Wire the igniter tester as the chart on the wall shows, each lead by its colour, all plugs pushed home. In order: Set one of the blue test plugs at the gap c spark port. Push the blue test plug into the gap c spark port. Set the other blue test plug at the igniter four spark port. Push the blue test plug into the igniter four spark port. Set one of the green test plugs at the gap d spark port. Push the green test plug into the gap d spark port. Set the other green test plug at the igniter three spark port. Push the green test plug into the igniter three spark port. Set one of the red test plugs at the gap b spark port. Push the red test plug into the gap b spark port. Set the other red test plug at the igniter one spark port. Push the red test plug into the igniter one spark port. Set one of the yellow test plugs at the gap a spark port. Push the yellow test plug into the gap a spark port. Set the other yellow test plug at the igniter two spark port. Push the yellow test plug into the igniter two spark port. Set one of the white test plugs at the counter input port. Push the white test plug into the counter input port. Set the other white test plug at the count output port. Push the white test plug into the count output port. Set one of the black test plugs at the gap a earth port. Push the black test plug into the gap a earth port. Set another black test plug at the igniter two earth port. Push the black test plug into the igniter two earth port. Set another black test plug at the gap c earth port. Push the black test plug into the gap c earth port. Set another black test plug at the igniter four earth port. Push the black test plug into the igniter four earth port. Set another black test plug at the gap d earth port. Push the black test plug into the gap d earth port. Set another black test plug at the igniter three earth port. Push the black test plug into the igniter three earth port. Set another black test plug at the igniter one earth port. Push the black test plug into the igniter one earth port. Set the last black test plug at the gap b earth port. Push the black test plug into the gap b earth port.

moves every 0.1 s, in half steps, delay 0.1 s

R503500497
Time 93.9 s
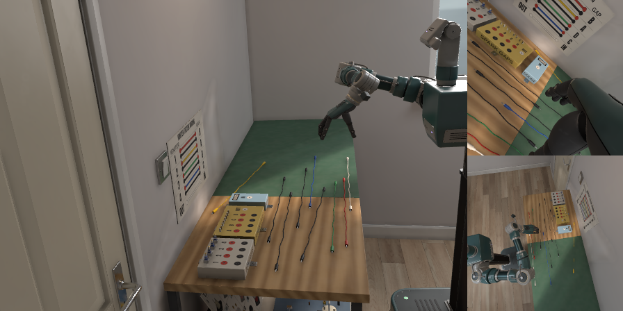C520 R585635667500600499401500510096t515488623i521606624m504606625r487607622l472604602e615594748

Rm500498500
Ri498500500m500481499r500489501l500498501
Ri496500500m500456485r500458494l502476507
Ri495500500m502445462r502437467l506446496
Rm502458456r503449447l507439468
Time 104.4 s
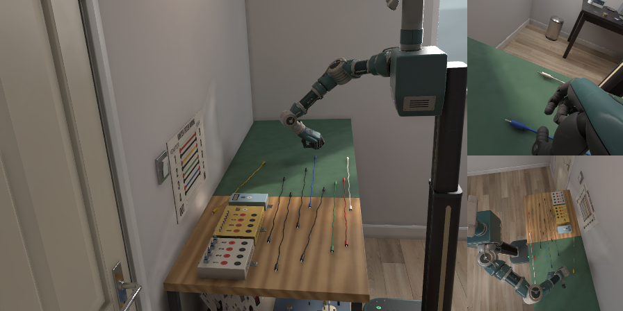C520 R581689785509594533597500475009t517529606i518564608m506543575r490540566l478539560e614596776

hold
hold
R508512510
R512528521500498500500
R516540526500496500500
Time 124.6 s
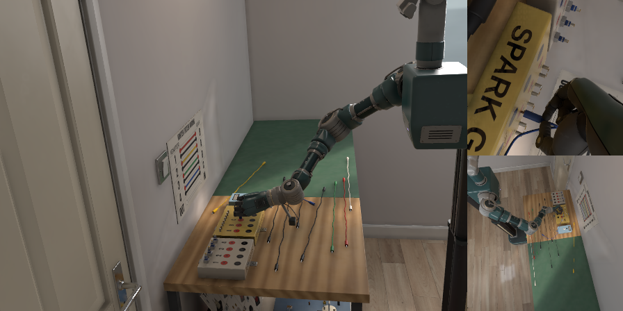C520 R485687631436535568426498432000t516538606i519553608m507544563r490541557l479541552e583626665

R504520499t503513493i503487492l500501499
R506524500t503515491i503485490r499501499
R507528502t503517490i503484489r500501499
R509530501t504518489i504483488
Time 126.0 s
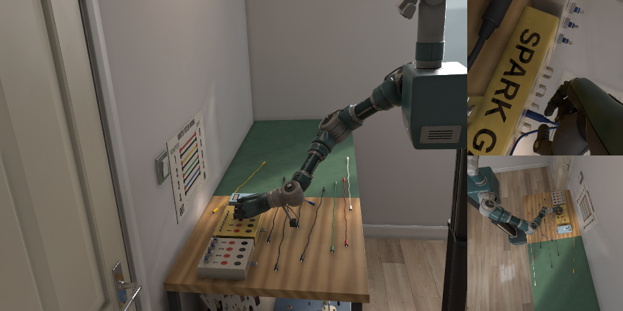C520 R487687630436536568426498432011t518528607i518565607m506544571r490541563l479540556e584626666

R525448476499500498500t500501499m500500502r500500502
R533434475493502492500i500499500m500500501r500500502l500500502
R541424483486504484500
R555436503479506478500r500499501e516454554
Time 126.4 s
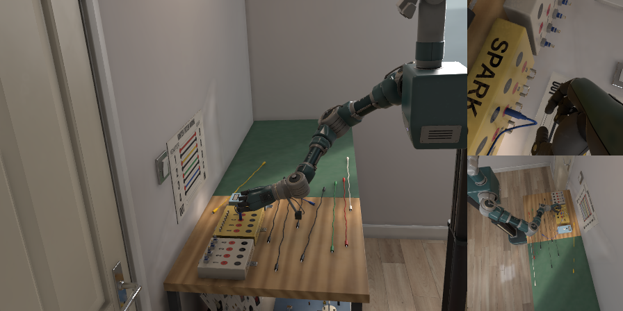C520 R492676626438541567426498433010t518529606i518565608m506544573r490541565l478540558e585620672

R566456529476506475500l500499501
R568474545473508474500
R564484551471508474500
R557492551471508474500l501500500
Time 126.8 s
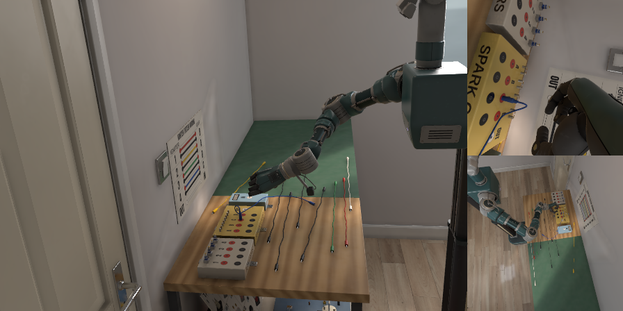C520 R506669632450563560423500436010t518530606i518565608m506544574r490540566l478539559e594612685

R555498550471508474500
R552500549469508475500
R552502549469506475500e558456547
R550504549470506477500e558454542
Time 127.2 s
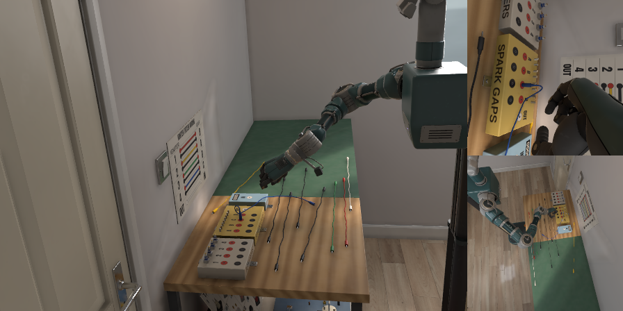C520 R519669643468584544419500441010t518530606i518565608m506544574r490540566l479539559e606604696

R550508549470508477500
R550510548468508478500
R550512548468508478500
R550514548468508478500
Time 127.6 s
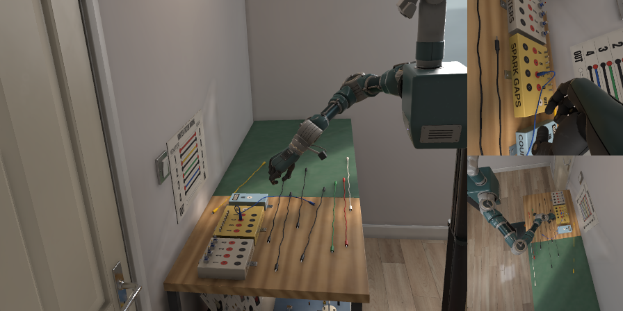C520 R529671652482594528417500444010t518530606i518565608m506544574r490540566l479539559e618596702

R550520548468506478500
R548522548466506478500
R550526549466508478500
R553530551467508480500
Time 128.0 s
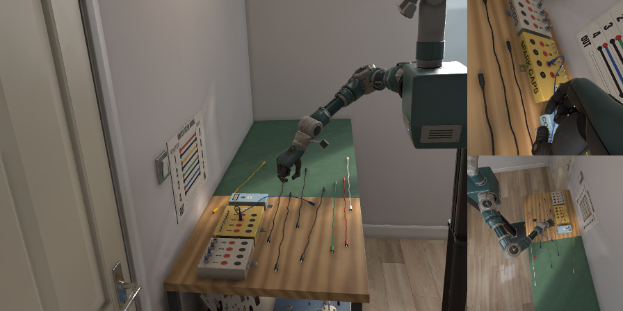C520 R539676661497600505414500448010t518530606i518565608m506544574r490540566l479539559e627590705

R555536550467508480500e537512503
R555544550467508480500
R554548548468506482500
R545544541474504486500
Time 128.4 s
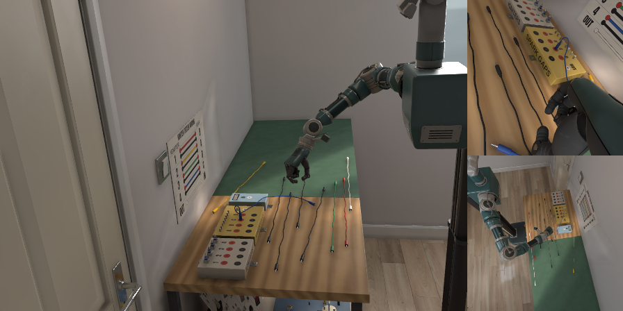C520 R553686673512597479412501453010t518530606i518565608m506544574r490540566l479539559e634594705

R534534528482504492500
R518518513490502495500
R507506502
hold
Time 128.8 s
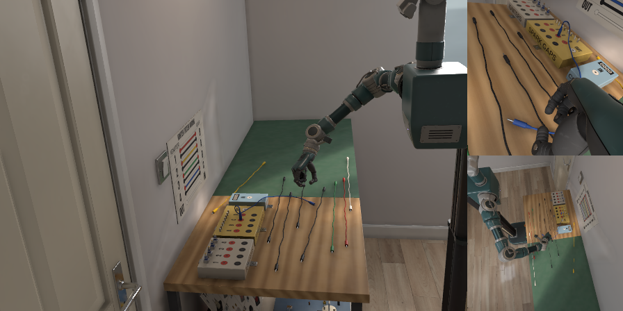C520 R557690677516594469411500455010t518530606i518565608m506544574r490540566l479539559e634596705

hold
hold
hold
R505514485500498500500
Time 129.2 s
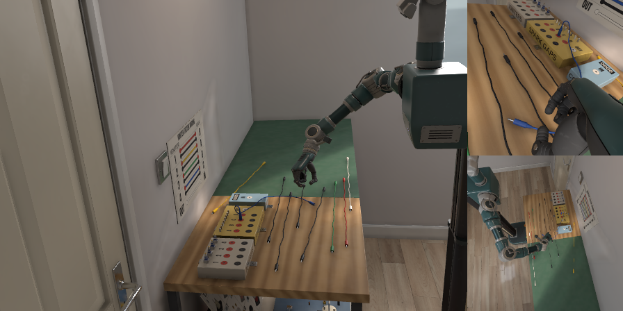C520 R557690677516594469411500455010t518530606i518565608m506544574r490540566l479539559e634596705

R508532476500494500500
R508544471500492500500
R505544474502492499500
R506542476503494501500
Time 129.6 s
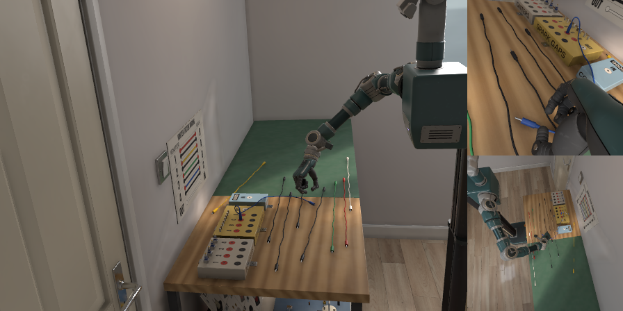C520 R558699672518594471413501450010t518530606i518565608m506544574r490540566l479539559e631601703

R506538481501494502500
R505532485
R502526489
R502520495
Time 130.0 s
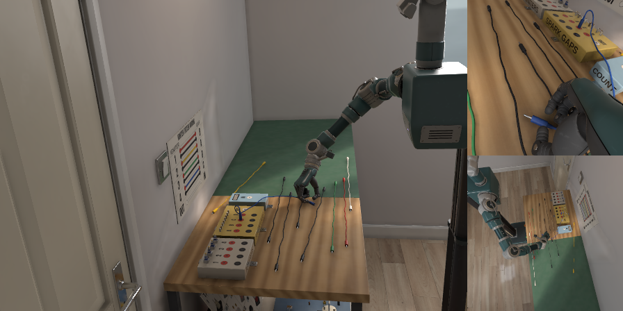C520 R559706669518594471415500448010t518530606i518565608m506544574r490540566l479539559e629606702

R502514495e488508496
hold
R501502497
hold
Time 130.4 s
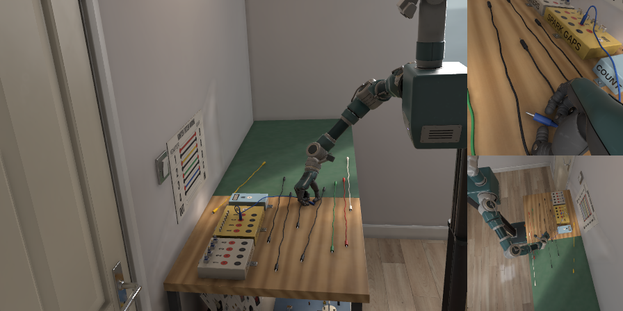C520 R559707669518594471415500448010t518529606i518565608m506544574r490540566l479539559e628607701

hold
R501500497t499500501
hold
Rt499505501i500495501
Ri500495500
Rt500504500
Rt500502500i501495500
R501500497i501495500
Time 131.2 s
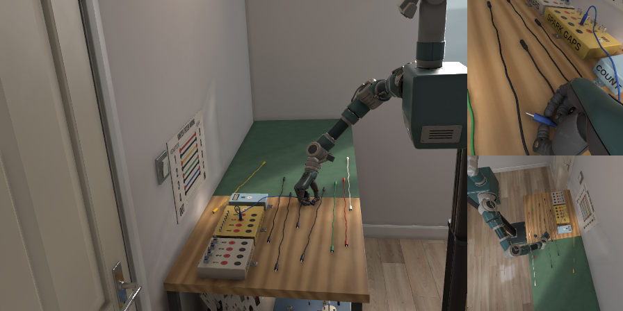C520 R559707669517594471415500448003t518534606i518560608m506544574r490540566l479539559e628607701

Rt500502500i501495500
Rt499500500i500499500
Rt500501499i500498499r500500499
Rt500503498i500496498m500500497r500500497l500500498
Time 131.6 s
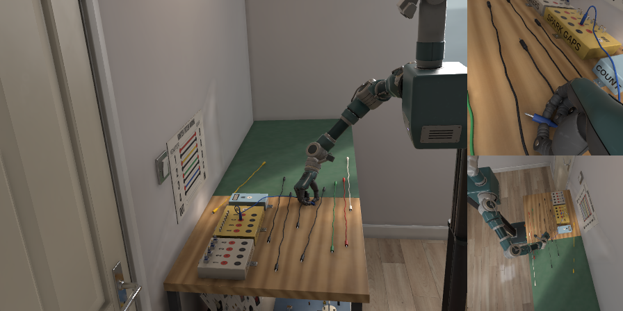C520 R559707669517594471415500448001t518534606i519557608m506544574r490540566l479539559e628607701

Rt501505497i501495497
Rm500500497r500500497l501500497
Rt500504499i500496499m500500497r500500497
Rt500502500i500498500m500500497r500500497l501500498
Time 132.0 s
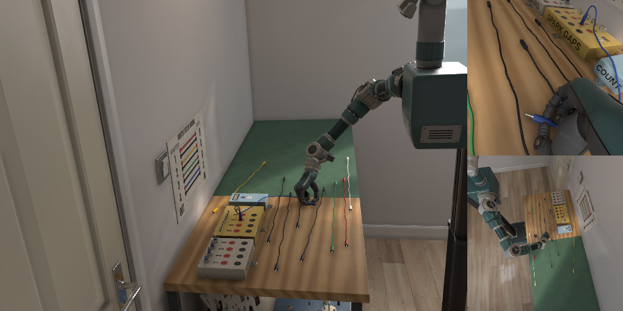C520 R559708669517594471415500448000t518535605i519556607m506544571r490540563l479539557e628607701

Rm500500497r500500497l500500498
Rt500503499i500497499m500500497r500501498
R501494497l500501499
R501486497r500501499l500501499
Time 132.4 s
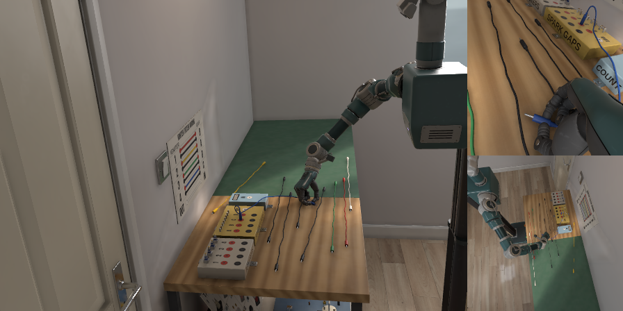C520 R559707669518594471415500448000t518535606i519556608m506544566r490540560l479539554e628606701

R500474496m500500499r500501499l500501499
R497464493t501504499i501496498l500501499
R494454485r499501499
R490448478
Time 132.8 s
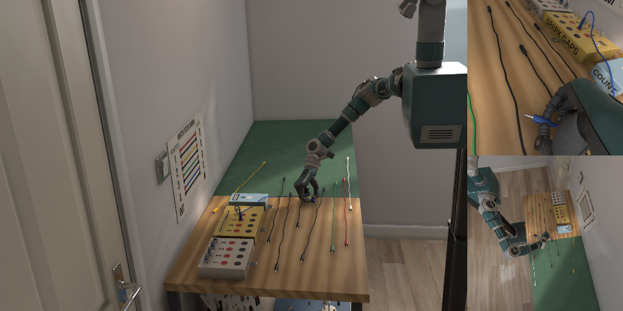C520 R558702669517594471414500448000t518535606i519556608m506544565r490541559l479541553e630602703

R483442466
R477440455
R469442439
R461446425e468482499
